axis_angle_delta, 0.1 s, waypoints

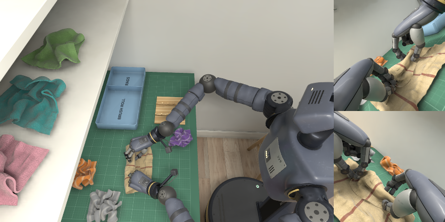R 697 -86 808, 38 22 -90, 83 35 44, 18, tips 15 32 123, 24 65 125, 6 65 124, -10 41 59, -22 41 53. L 672 15 802, 38 -28 -88, -78 42 -47, 0, tips 16 -42 124, 24 -53 125, 6 -52 125, -10 -42 59, -22 -40 54. Base. Camera 513 447 1840, 3 -63 -78, -100 -4 0

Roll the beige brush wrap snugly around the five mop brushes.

right position: 0.1 -0.1 -0.1; rotation: 0.03 1.00 0.07 0.1; gripper: 1.8; thumb: 0.0 -0.1 0.0; index: 0.0 0.1 0.0; middle: 0.0 0.0 0.0; ring: 0.0 0.0 0.1; little: 0.1 -0.1 0.1
left position: 0.0 0.0 0.0; rotation: -0.06 0.12 0.99 0.6; gripper: 0.1; thumb: 0.0 -0.4 -0.1; index: -0.1 0.0 0.0; middle: 0.0 0.3 -0.1; ring: 0.0 0.0 0.1; little: 0.1 0.0 0.1
base: 0.0 0.0 -0.1
